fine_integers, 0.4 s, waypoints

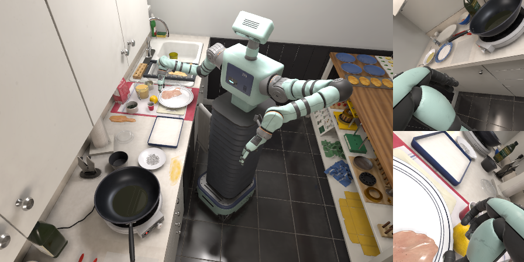R 208 -564 75, 0 0 -100, 84 54 -1, 29, tips 13 11 91, 13 68 91, 5 37 62. L 395 361 333, 0 0 -100, -100 0 0, 81, tips 13 10 103, 18 -89 104, 3 -89 105. Base. Camera 1045 720 1198, -48 -51 -71, -75 67 2
20820,-56403,7540,-15062,-27550,95,2874,1294,1114,9060,1294,6791,9112,507,3705,6238,39538,36092,33278,-22232,22188,28,8060,1278,1031,10332,1779,-8900,10427,344,-8949,10526,0,0,0

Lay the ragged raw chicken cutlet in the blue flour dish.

20419,-56305,6369,-14986,-27552,178,2874,1286,1111,9051,1308,6843,9144,506,3703,6227,39555,36084,33276,-22234,22191,29,8060,1278,1031,10332,1779,-8900,10427,344,-8949,10526,-9,-18,-1
